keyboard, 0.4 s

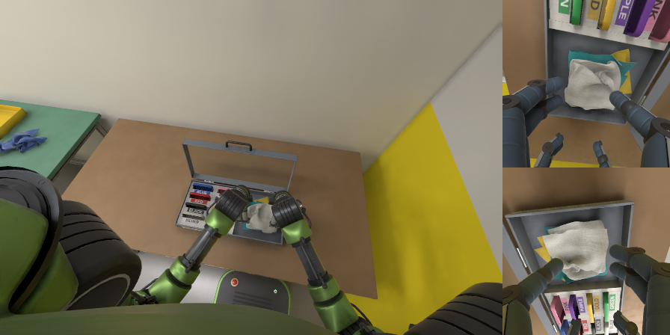R 98 796 277, -9 100 1, -19 0 -98, 54, tips 0 -36 146, 12 35 147, -12 35 147. L -21 790 292, 14 99 -1, 10 0 100, 54, tips 0 36 145, 12 -35 147, -12 -35 146. Base. Camera 1784, 0 85 53, 100 0 0

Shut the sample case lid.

R> d1 r5 L> a2 r5 s1
